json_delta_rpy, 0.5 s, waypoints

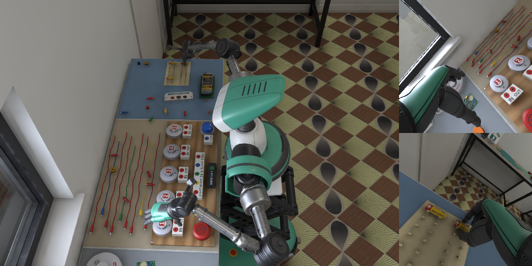R 390 -797 18, 9 -1 -100, 0 -100 1, 9, tips 15 30 124, 15 64 125, 6 44 74, -10 40 66, -22 39 60. L 359 375 245, 0 0 -100, -97 26 0, 96, tips 15 12 123, 21 -106 124, 4 -106 125, -13 -107 122, -28 -104 102. Base. Camera 144 1052 1563, 6 -64 -77, -100 -6 -4

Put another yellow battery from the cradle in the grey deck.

{"right": {"position": {"x": 0.2, "y": 0.3, "z": -1.2}, "rotation": {"roll": 0.4, "pitch": -0.1, "yaw": 0.0}, "grip": 0.00, "thumb": {"thumb_x": 1.0, "thumb_y": 8.3, "thumb_z": -1.7}, "index": {"index_x": 1.0, "index_y": -9.6, "index_z": -1.6}, "middle": {"middle_x": 0.0, "middle_y": 0.0, "middle_z": -1.0}, "ring": {"ring_x": 0.0, "ring_y": 0.0, "ring_z": -1.0}, "little": {"little_x": 0.0, "little_y": 0.0, "little_z": -1.0}}, "left": {"position": {"x": -0.1, "y": -0.1, "z": 0.1}}, "base": {"forward": -0.1, "left": -0.1, "turn_left": 0.0}}
